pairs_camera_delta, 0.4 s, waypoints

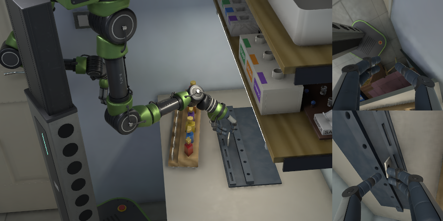R 260 89 1960, 38 71 59, -90 14 41, 11, tips 0 -22 145, 12 6 146, -12 7 145. L -266 -51 2160, 6 81 58, 46 -54 71, 31, tips 0 25 146, 12 -23 147, -12 -24 147. Base. Camera 2108, -5 -81 -59

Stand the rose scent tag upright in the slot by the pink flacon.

R: position x=+0 y=+23 z=+18 rotation rx=+0.0 ry=+0.8 rz=+0.6 grip=+1 thumb thumb_x=+0 thumb_y=+0 thumb_z=+0 index index_x=+0 index_y=+0 index_z=+0 middle middle_x=+0 middle_y=+0 middle_z=+0 | L: position x=+0 y=+0 z=+0 grip=+1 thumb thumb_x=+0 thumb_y=+0 thumb_z=+0 index index_x=+0 index_y=+0 index_z=+0 middle middle_x=+0 middle_y=+0 middle_z=+0 | base forward=+0 left=+0 turn_left=+0.0
